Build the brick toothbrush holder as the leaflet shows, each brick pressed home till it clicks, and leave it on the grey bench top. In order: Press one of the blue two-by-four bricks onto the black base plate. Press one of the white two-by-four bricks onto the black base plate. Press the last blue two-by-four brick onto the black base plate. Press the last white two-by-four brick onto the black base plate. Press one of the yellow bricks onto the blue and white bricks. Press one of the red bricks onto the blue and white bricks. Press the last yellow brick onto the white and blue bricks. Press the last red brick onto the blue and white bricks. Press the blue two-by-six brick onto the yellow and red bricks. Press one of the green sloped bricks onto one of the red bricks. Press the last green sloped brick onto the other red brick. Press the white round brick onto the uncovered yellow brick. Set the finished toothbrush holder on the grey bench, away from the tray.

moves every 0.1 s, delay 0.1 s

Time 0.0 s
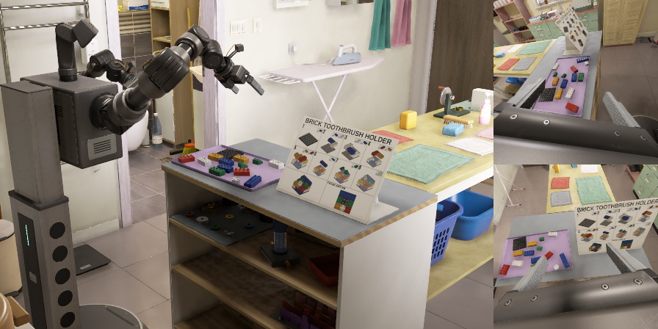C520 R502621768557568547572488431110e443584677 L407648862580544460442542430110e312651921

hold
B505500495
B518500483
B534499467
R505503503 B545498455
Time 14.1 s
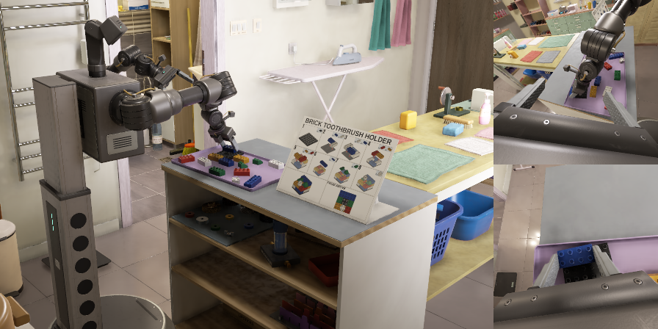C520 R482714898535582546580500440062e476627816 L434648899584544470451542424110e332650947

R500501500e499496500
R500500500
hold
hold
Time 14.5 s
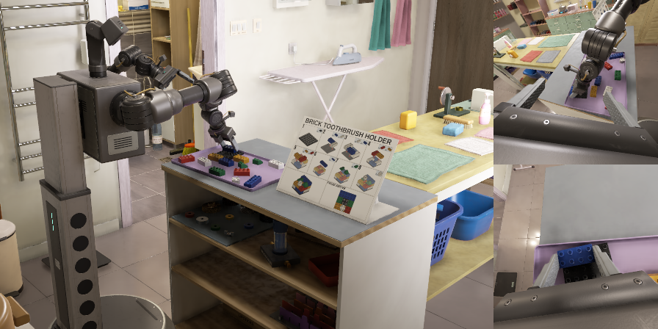C520 R482714898534582546580500440062e476626816 L434648900584544469451542424110e332650947

R500500500500500500510
hold
hold
hold
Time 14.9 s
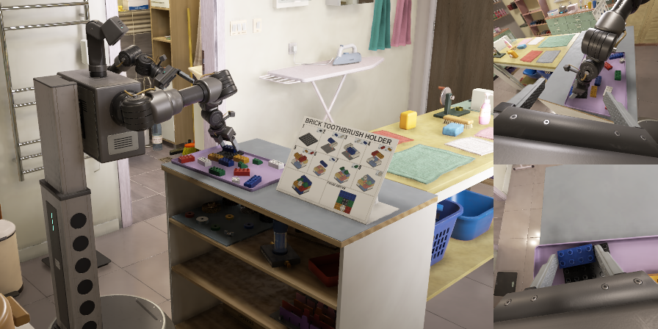C520 R482714898534582546580500440072e476625816 L434648900584544469451542424110e332650947

R500495500
R500485500
R506479494
R517480483501502499500
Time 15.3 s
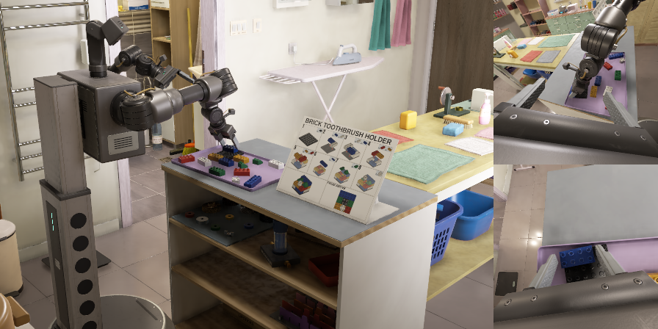C520 R482710898534582546580500440072e476624816 L434648900584544469451541424110e332650947

R530487472501504499500
R538495465501505500500
R542502461501506500500
R542503460501506499500e524498464
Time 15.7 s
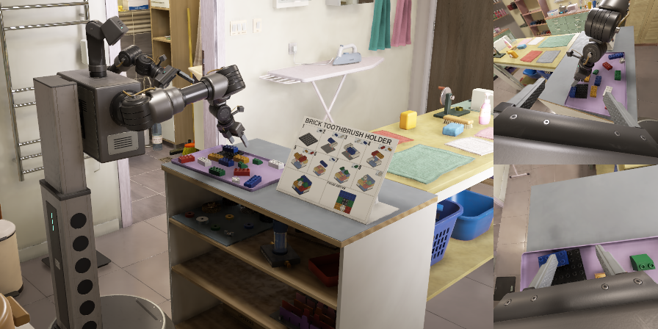C520 R495706886537581545577500436072e484619806 L434648900584544469451542424110e332650947

R541503461501505499500e521497464
R540502461501505499500
R541503460501506499500
R542503461501506499500
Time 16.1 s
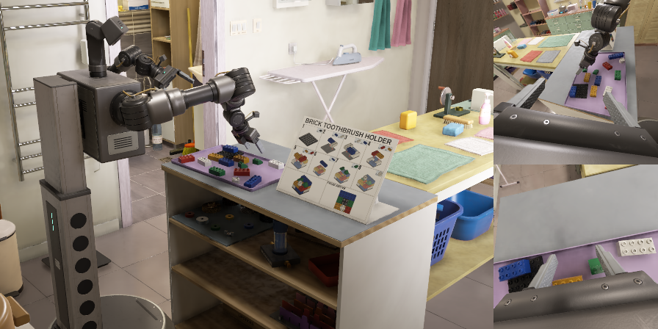C520 R511707870542580543571500430072e493618790 L434648900584544469451542424110e332650947

R539504463501505499500
R534503467500505499500
R526501475500504499500e506499478
R519501482e505502483
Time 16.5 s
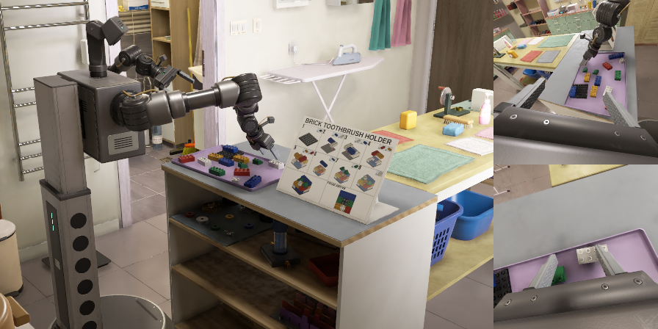C520 R527708855546579540566500425072e499620775 L434648899584544469451542424110e332650947

R512501489500501500500e504505487
R505501495
hold
hold
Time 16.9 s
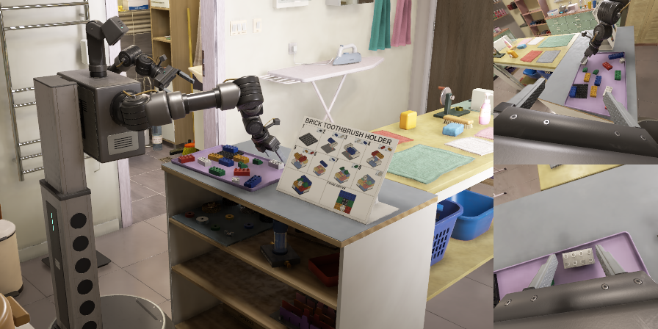C520 R531709851547579540565500424072e500621770 L434648899584544469451542424110e332650947

hold
hold
R500508499501501500500
R500517498
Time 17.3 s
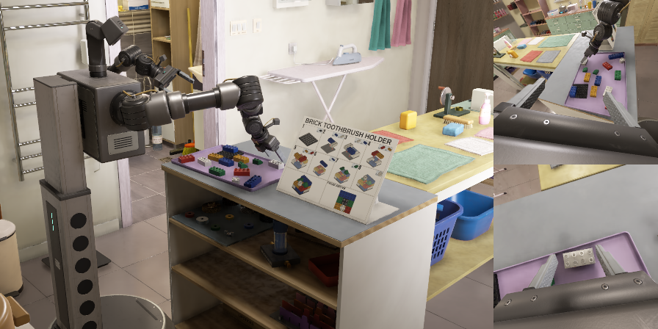C520 R531709851547579540565500424072e500621770 L434648900584544469451542424110e332650947

R500518498
R501512500
R500506500
hold
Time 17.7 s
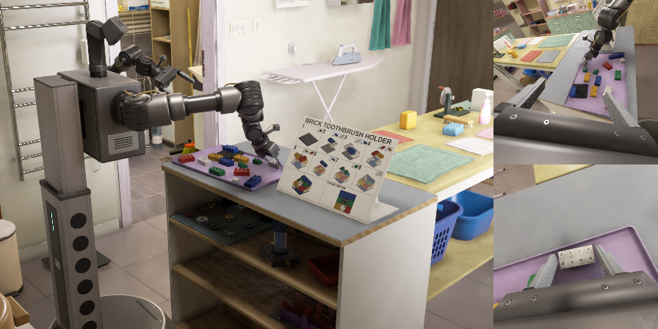C520 R531715851547579540564501423072e501626770 L434648900584544469451542424110e332650947

hold
R500500500
hold
R500500500500500500477
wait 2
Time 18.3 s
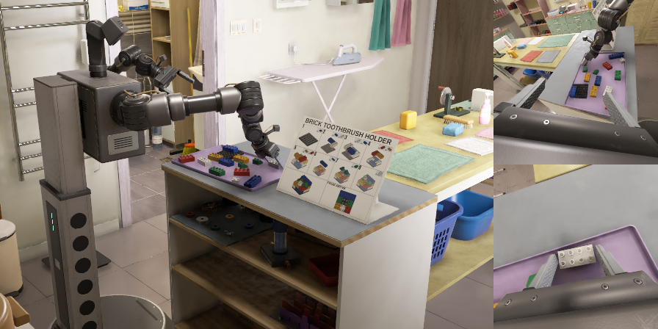C520 R531715851547579540564501423072e501626770 L434648900584544469451542424110e332650947

hold
hold
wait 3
R500490500
R499479500500498500500
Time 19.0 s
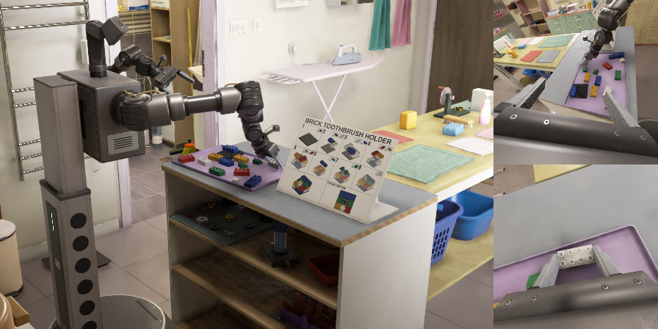C520 R531715851547579540564501423062e501626770 L434648900584544469451542424110e332650947

R496472503500489500500
R491472507500479500500
R483479514500472500500e501487485
R476486520500469500500e500492493
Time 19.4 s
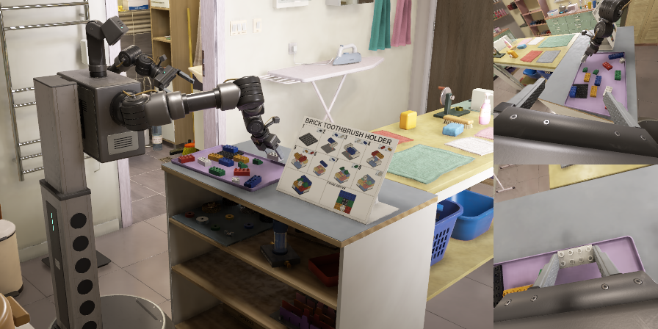C520 R529706852541579546575500434062e501620765 L434648900584544469451542424110e332650947

R472493524500468500500e499496502
R471497526500468500500
R470500526500468500500
R470501524501468500500
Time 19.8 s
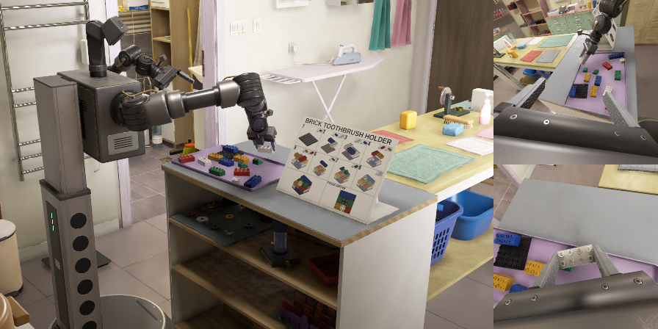C520 R519702861517579559596500473062e500618765 L434648900584544469451542424110e332650947

R471500524501468500500
R471499524500468500500
R470500525500468500500
R470500525500468500500
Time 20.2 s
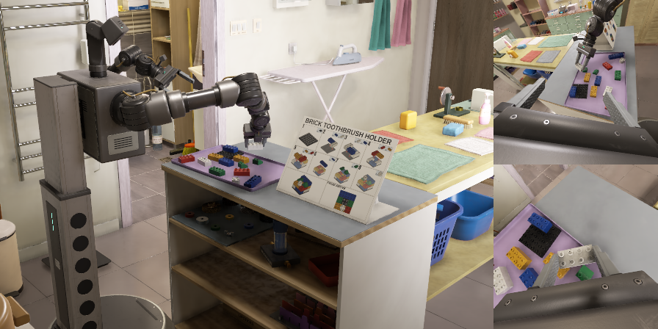C520 R507702872489579561598500519062e499619774 L434648899584544470451542424110e332650947

R471500525500468500500
R471500524500469500500
R474503521500472500500
R479506517500477500500
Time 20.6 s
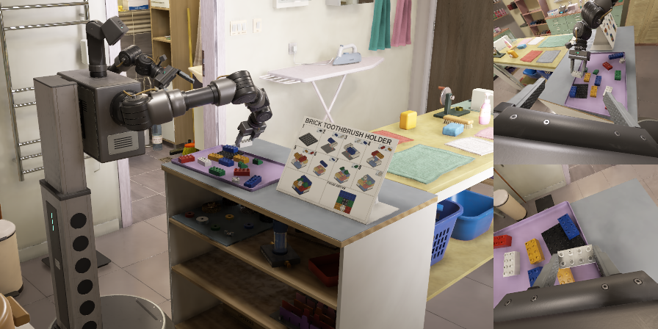C520 R494702882463579549579499561062e493622791 L434648900584544470451542424110e332650947

R486508511500484500500
R493510506500490500500
R497507501500495500500
R499503500
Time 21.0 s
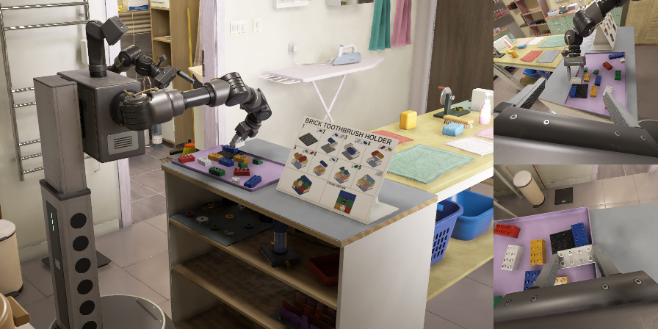C520 R488705888451579538561500579062e486627804 L434648900584544469451542424110e332650947

hold
hold
hold
R500505500
R500510500500499501500
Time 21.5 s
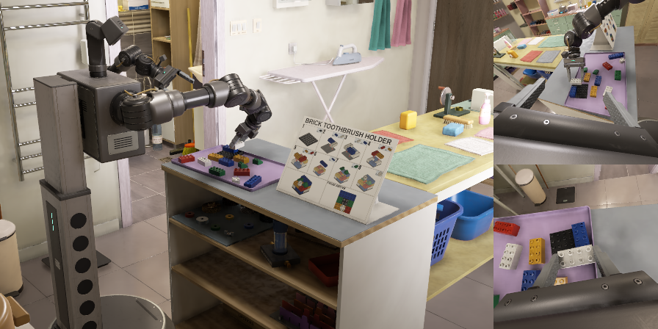C520 R488706888451579537560499580062e485628805 L434648900584544469451542424110e332650947

R500513500
R500512500500500500500
R499510500
R499506500
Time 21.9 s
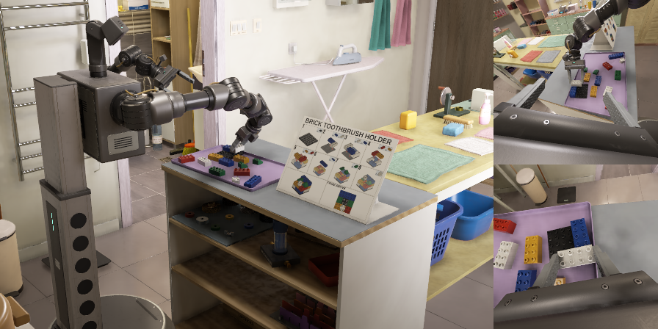C520 R488711888450578537559500580062e485632806 L434648900584544469451541424110e332650947

hold
R500501500
hold
hold
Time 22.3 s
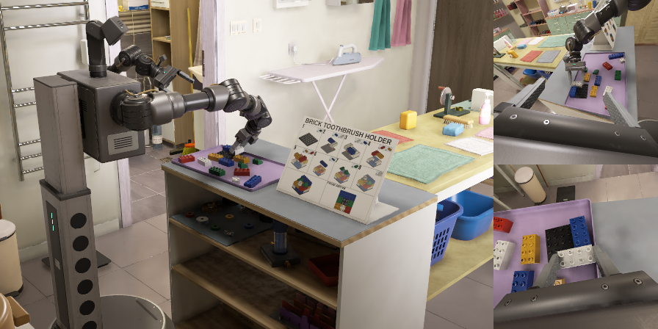C520 R488712888450578537560500580062e485633806 L434648900584544469451542424110e332650947

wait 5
R499499500
hold
hold
hold
R500503500
R500507500
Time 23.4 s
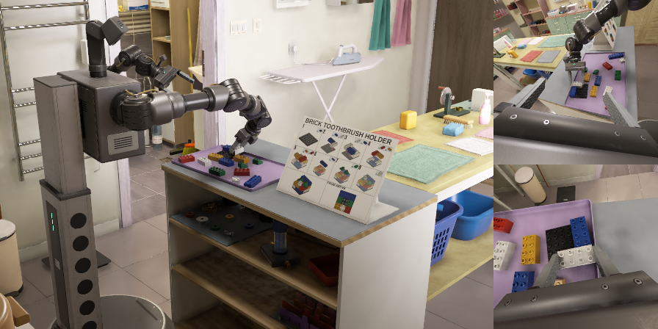C520 R487712888450578537560500580062e485633806 L434648900584544469451542424110e332650947

R499510500499500499500
R500512499498500498500
R500514499
R500514499498500499500
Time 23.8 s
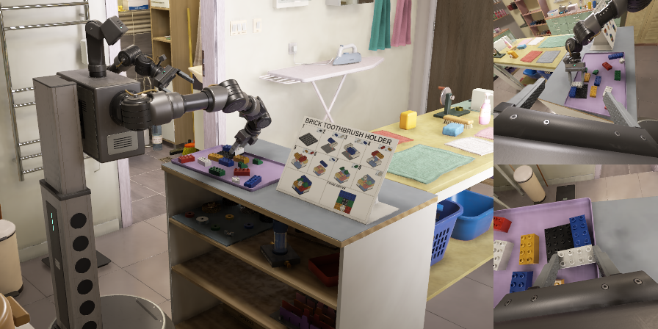C520 R487713888451579537560499580062e484634807 L434648899584544470451542424110e332650947

hold
hold
R500515499
R500517499498500498500
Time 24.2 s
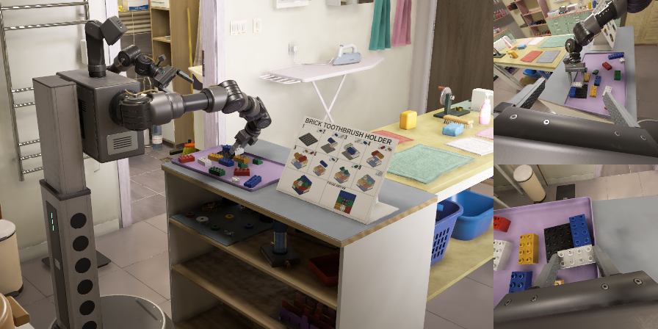C520 R487714888451579537560500580062e484634807 L434648899584544470451542424110e332650947

hold
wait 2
R500512499498500499500
R499507500499500499500
R499503500500500500500
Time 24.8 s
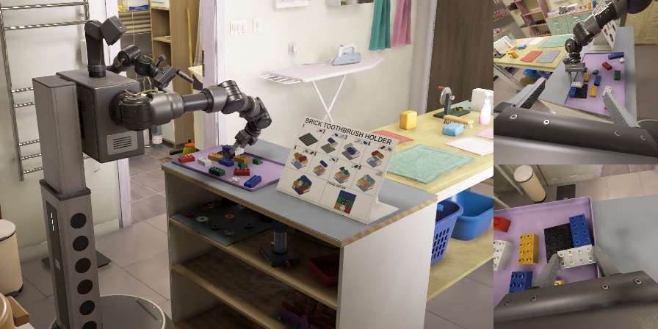C520 R487714888450579536560500580062e484635808 L433648899584544470451542424110e332650947

R499501500
R499500500
hold
hold
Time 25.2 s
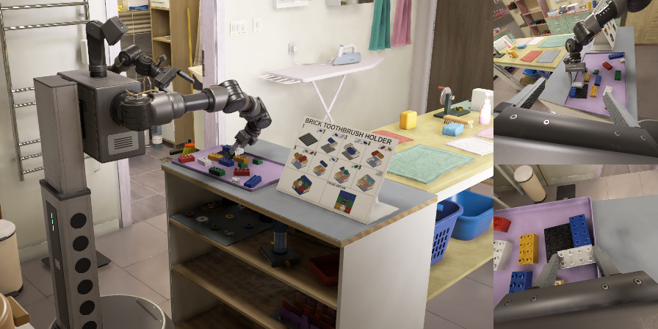C520 R487714888451579536560500580062e484634807 L434648900584544469451542424110e332650947

hold
R500500499501500500510
R500500499501500500508
hold
hold
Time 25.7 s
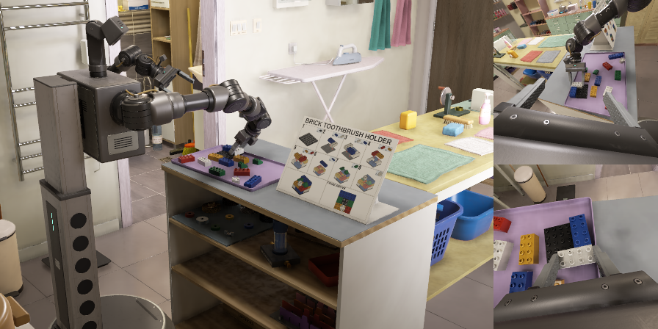C520 R487714888451579537560500580062e485633806 L434648900584544469451542424110e332650947

hold
hold
R500495500
R500485500
R497480493499502500500
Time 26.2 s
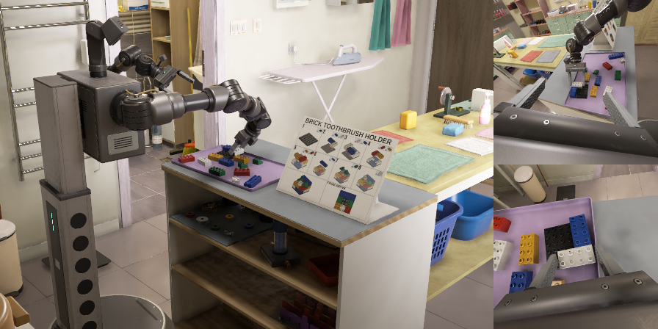C520 R487713888450579537560500580070e485633806 L434648900584544469451542424110e332650947

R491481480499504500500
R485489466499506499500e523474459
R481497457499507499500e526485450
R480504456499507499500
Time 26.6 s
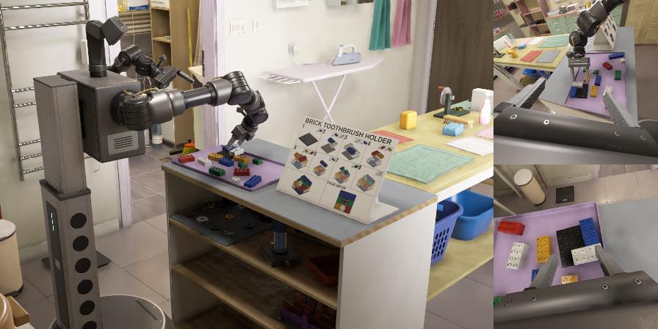C520 R484706881453579539564500577070e490623796 L434648900584544469451541424110e332650947

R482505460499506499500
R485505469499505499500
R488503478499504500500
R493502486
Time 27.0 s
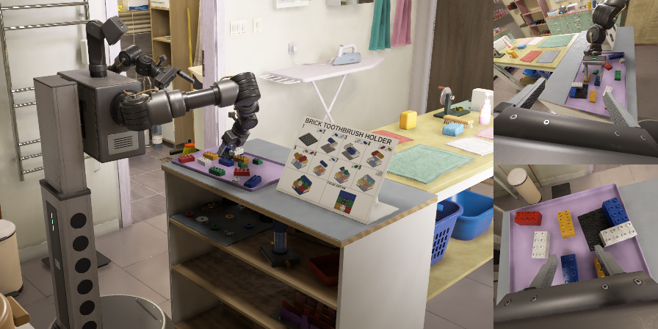C520 R476708864459581542571499571070e498620778 L434648899584544469451542424110e332650947

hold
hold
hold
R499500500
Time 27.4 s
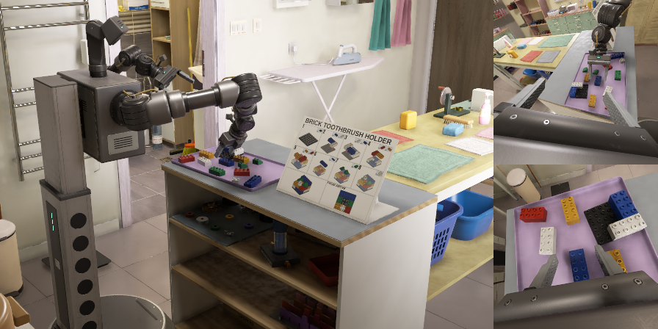C520 R475709861459581543572500569070e499620775 L434648900584544469451542424110e332650947

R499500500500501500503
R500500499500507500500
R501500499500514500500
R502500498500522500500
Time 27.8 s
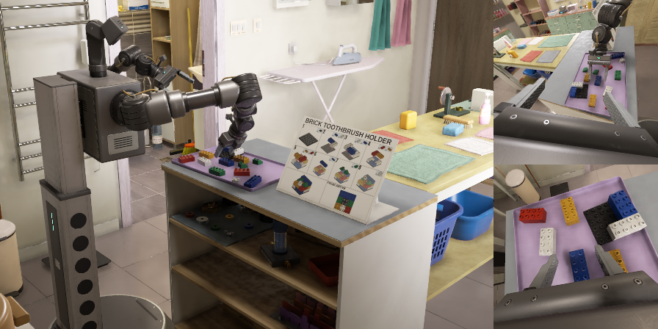C520 R474709861461581544575500567071e499620774 L434648900584544469451542424110e332650947

R503500498500527500500
R503500498500530500500
R503500498500532500500
R503500498500533500500e499498503
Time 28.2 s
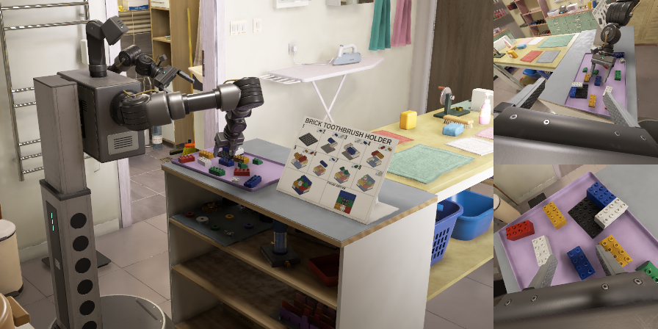C520 R476709860479581555593500536073e501622768 L434648899584544469451542424110e332650947

R503500498500533499500
R503500498500533499500
R503500498500534500500
R503500499500534500500e485486541
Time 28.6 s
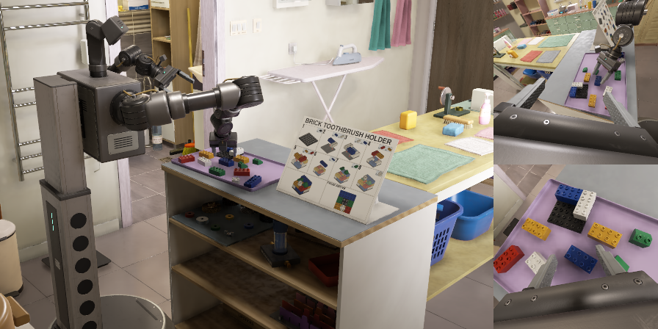C520 R477709859507581558599500489073e500621771 L434648900584544469451542424110e332650947

R503500499500533500500
R502499499500530500500
R502499499499526500500
R503500499499521499500
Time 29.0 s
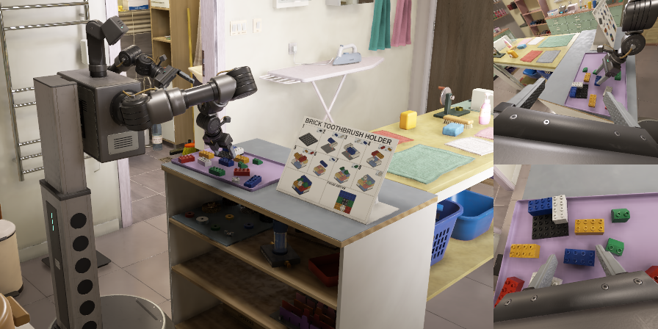C520 R478709859531581550584501446073e493616788 L434648900584544469451542424110e332650947

R503501498499516499500
R502500498500509500500
hold
R500500500500501500500
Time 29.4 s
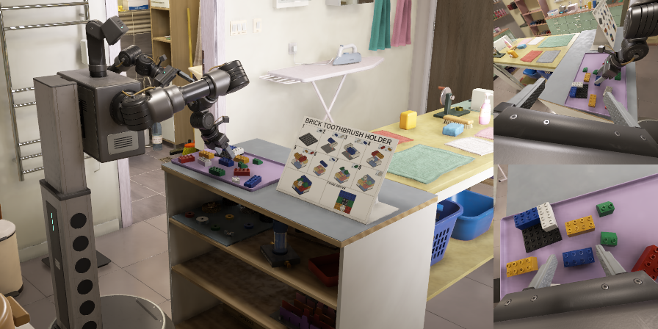C520 R479709858542581541570500428073e487614799 L434648900584544469451542424110e332650947

hold
hold
hold
R500509499
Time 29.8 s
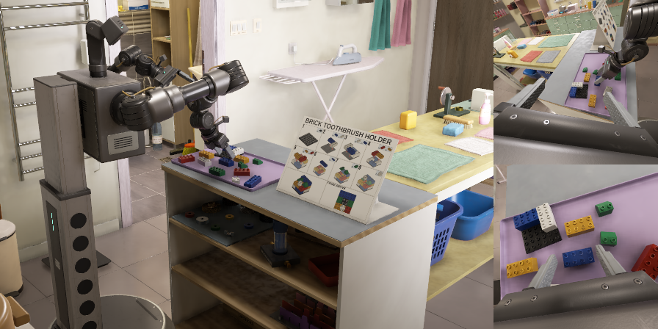C520 R479709858543581541569500427073e486614800 L434648900584544469451542424110e332650947

R500517499499500500500
R500519499
R500513500
R500507499
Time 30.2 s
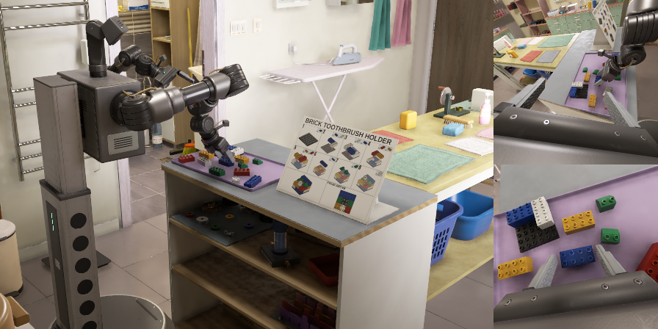C520 R479714858543581540569499427073e487618801 L434648900584544470451542424110e332650947

hold
hold
hold
hold
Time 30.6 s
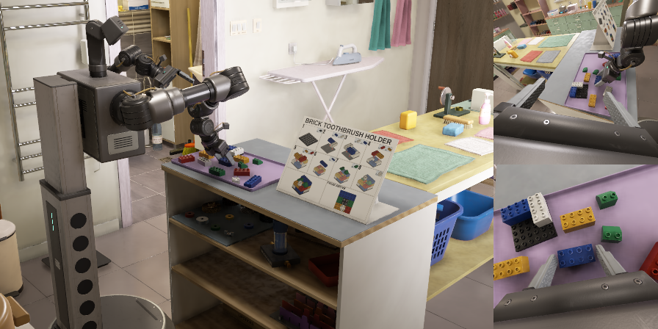C520 R479716858543581540569499427073e487620801 L434648900584544469451542424110e332650947

R500500500500500500477
hold
hold
hold
hold
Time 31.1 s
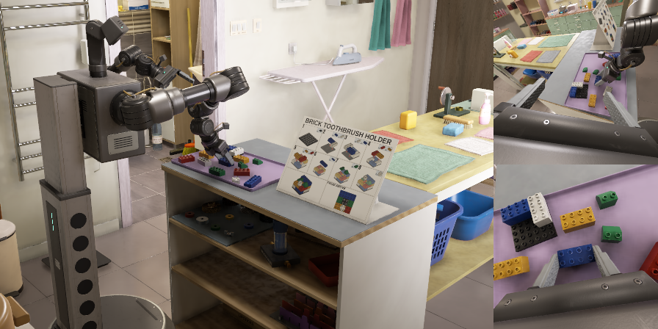C520 R479716858543581540569499427062e487620801 L434648900584544469451542424110e332650947

hold
R500491500e498490500
R500482502500499500500e498482497
R499473509500497500500e498477495
R498471517500494501500e498479494
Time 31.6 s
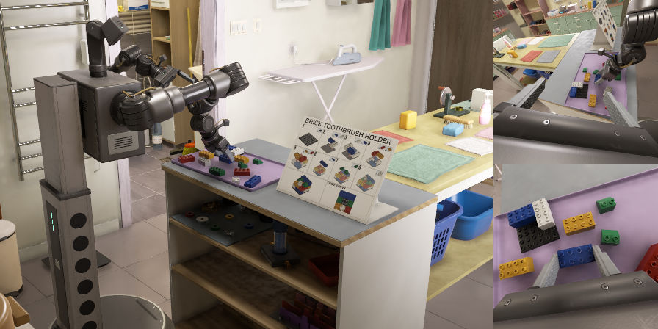C520 R479711859542581540570499428062e486616801 L434649900584544469451542424110e332650947

R499476530500493500500
R499487540500492500500
R499497541500493500500
R499503535500494500500
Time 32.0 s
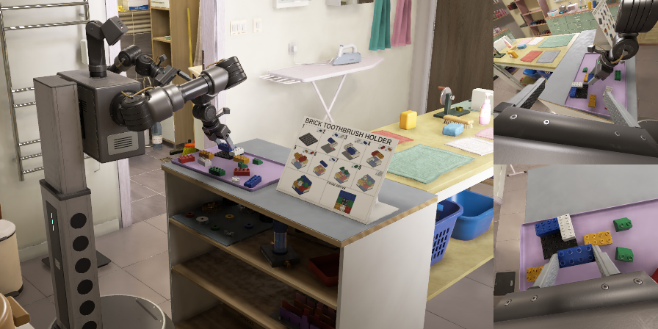C520 R478703872538581544577499436062e484611801 L434648899584544470451542424110e332650947

R499508523501496500500
R499510512501497500500
R500508503
hold
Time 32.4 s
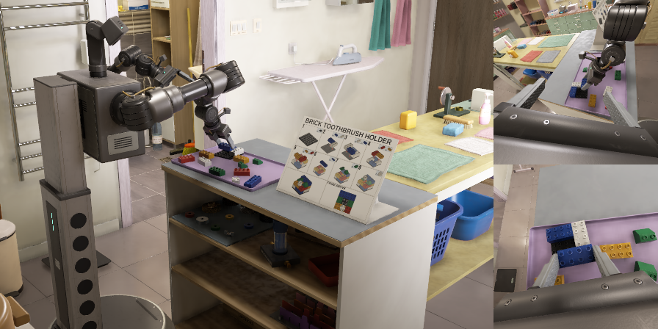C520 R478706880535581546580499440062e483615805 L434648900584544469451542424110e332650947

hold
hold
R500504499
R501509499
R501512499
